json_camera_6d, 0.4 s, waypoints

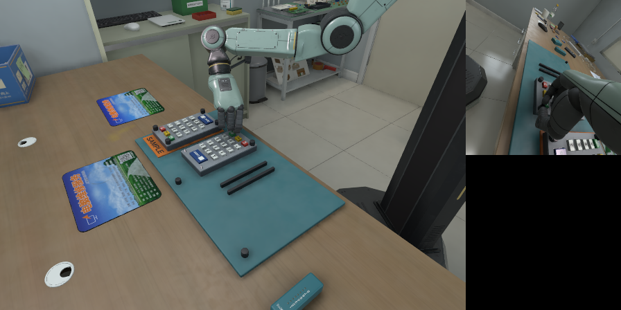R 1 -80 877, 3 79 61, 22 59 -77, 0, tips 22 42 129, 24 70 131, 7 52 89, -13 48 79. Base. Camera 522, -2 -78 -62
{"arm": {"position": [0.001, -0.080, 0.877], "rotation": [0.975, -0.157, 0.159, 0.222, 0.593, -0.774], "gripper": 0.000, "thumb": [0.022, 0.042, 0.129], "index": [0.024, 0.070, 0.131], "middle": [0.007, 0.052, 0.089], "ring": [-0.013, 0.048, 0.079]}, "base": [0.000, 0.000, 0.000]}

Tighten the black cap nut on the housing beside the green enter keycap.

{"arm": {"position": [0.000, -0.080, 0.880], "rotation": [0.894, 0.261, -0.364, -0.448, 0.554, -0.702], "gripper": 0.000, "thumb": [0.022, 0.047, 0.127], "index": [0.025, 0.065, 0.129], "middle": [0.008, 0.052, 0.084], "ring": [-0.013, 0.049, 0.075]}, "base": [0.000, 0.000, -0.001]}
